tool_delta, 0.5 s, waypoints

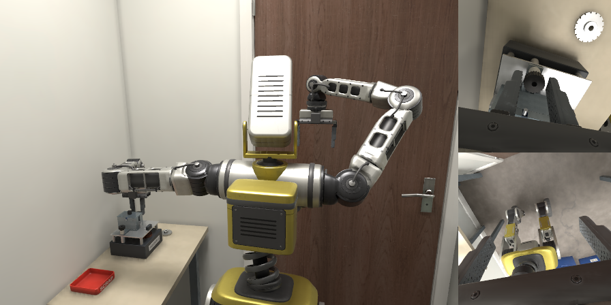R 302 242 1152, 0 100 0, 96 0 -29, 110. L -413 569 1339, 0 100 0, 99 0 -16, 32. Base. Camera 707, -1 23 97, 100 2 0

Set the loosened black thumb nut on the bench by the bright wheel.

R500500500 L500500500500500599500 B500500500
